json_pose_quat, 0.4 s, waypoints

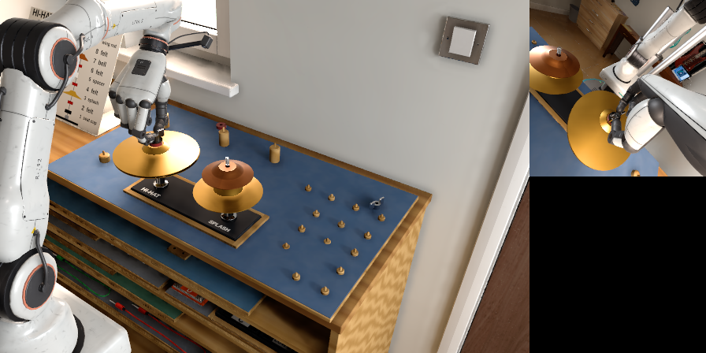R 500 111 157, -3 -1 -100, -96 -28 3, 7, tips 24 45 155, 25 85 156, 9 61 100, -14 58 89, -31 56 80. Base. Camera -180 -644 752, 68 45 -58, 56 -83 2
{"arm": {"position": [0.500, 0.111, 0.157], "rotation": [0.011, 0.801, -0.599, -0.009], "gripper": 0.007, "thumb": [0.024, 0.045, 0.155], "index": [0.025, 0.085, 0.156], "middle": [0.009, 0.061, 0.100], "ring": [-0.014, 0.058, 0.089], "little": [-0.031, 0.056, 0.080]}, "base": [0.000, 0.000, 0.000]}

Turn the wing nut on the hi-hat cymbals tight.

{"arm": {"position": [0.500, 0.112, 0.159], "rotation": [0.003, 0.879, -0.477, 0.000], "gripper": 0.008, "thumb": [0.024, 0.044, 0.155], "index": [0.025, 0.087, 0.156], "middle": [0.009, 0.061, 0.099]}}
